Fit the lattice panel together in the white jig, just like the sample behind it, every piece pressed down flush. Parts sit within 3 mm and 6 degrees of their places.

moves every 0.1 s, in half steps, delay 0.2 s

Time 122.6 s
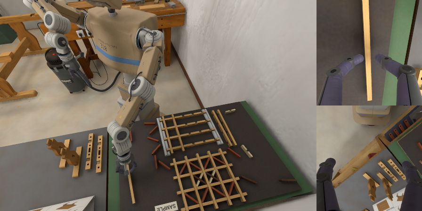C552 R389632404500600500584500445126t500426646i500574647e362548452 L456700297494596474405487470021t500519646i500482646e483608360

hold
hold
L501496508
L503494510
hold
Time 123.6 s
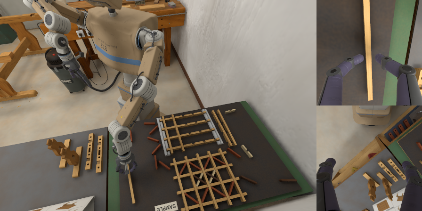C552 R389632404500600500584500445126t500426646i500574647e362548452 L456702298494597475406486470020t500518646i500482647e483609360

Lt500496500i500505500
L502496506t500496500i500505500
Lt500495500i500505500
Lt500490496i500516493
Lt500480489i500530482
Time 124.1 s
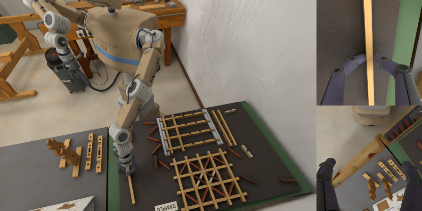C552 R389632404500600500584500445126t500426646i500574647e362548452 L456706298494597475406486470009t500513646i500488647e479613362

Lt500472482i500541470
L501494508i500540471
L501484508t500473484i500541471
L502474506
L504460506
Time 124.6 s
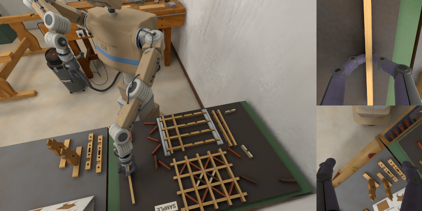C552 R389632404500600500584500445126t500426646i500574647e362548452 L456706298494597475406486470005t500510645i500489646e480612362

L503452508500498500500
L519450514502488500500
L542454521504474500500
L579468536508450501500
L610482551510432501500
